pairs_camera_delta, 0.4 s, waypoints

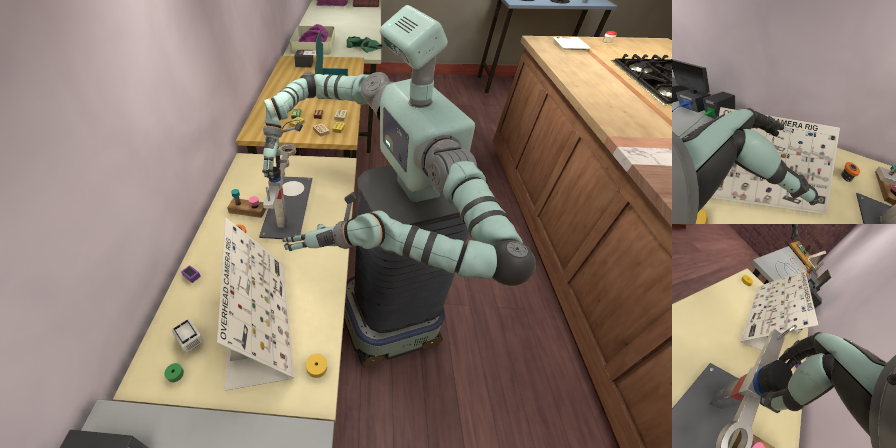R -212 -185 1236, 1 71 71, -29 68 -67, 47, tips 12 10 104, 17 69 105, 3 69 105. L -82 26 915, -46 -6 89, 83 -38 40, 81, tips 13 10 103, 18 -89 104, 3 -89 105. Base. Camera 1762, -1 -71 -70

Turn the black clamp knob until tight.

R: position x=-2 y=+0 z=+0 rotation rx=-0.9 ry=-34.8 rz=-34.7 grip=+1 thumb thumb_x=+0 thumb_y=+0 thumb_z=+0 index index_x=+1 index_y=+0 index_z=+0 middle middle_x=+0 middle_y=+1 middle_z=+1 | L: position x=+0 y=+0 z=+0 | base forward=+0 left=+0 turn_left=+0.0
